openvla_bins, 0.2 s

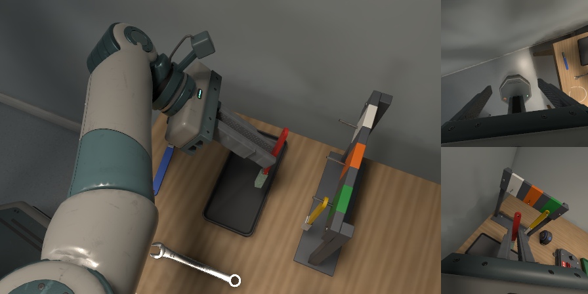R 71 10 624, 76 47 45, -11 77 -63, 15. L -455 -344 528, 3 42 91, 84 48 -25, 128. Camera 732, -3 -42 -91

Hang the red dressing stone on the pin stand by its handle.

143 131 128 152 154 146 0 128 128 128 128 128 128 255
